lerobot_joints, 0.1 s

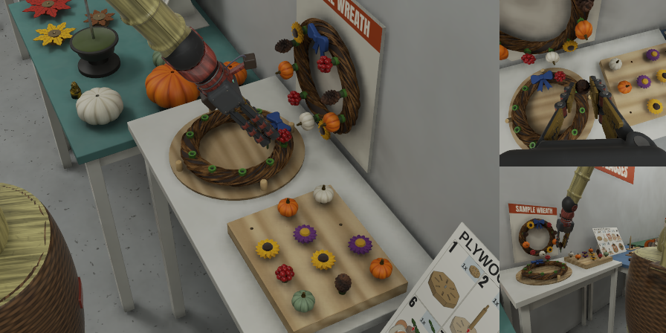R joints -28 12 38 99 94 -15 109, 624 237 129, 55 0 -83, 1 -100 1, 30. Torso joints 262. Base. Camera 399 -929 1151, 12 71 -69, 98 -19 -3
{"j1.pos": -28.2, "j2.pos": 11.6, "j3.pos": 38.1, "j4.pos": 98.6, "j5.pos": 94.4, "j6.pos": -15.3, "j7.pos": 108.6, "grip.pos": 23, "t1.pos": 261.9, "forward.pos": 0.0, "left.pos": 0.0, "turn_left.pos": 0.0}

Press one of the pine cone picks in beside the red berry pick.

{"j1.pos": -29.2, "j2.pos": 13.4, "j3.pos": 40.0, "j4.pos": 95.0, "j5.pos": 92.7, "j6.pos": -14.9, "j7.pos": 110.1, "grip.pos": 0, "t1.pos": 261.8, "forward.pos": 0.0, "left.pos": 0.1, "turn_left.pos": 0.0}
